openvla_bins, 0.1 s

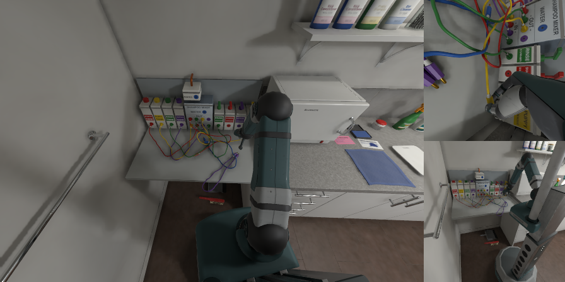R 218 -19 988, 52 34 78, -60 -50 62, 2, tips 16 38 124, 15 64 125, 7 46 62. Base. Head -10 49. Camera 1661, 0 -65 -76

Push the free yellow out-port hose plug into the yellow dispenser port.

139 124 130 126 130 128 0 128 129 127 128 127 127 128 128 128 128 128 128 128 128
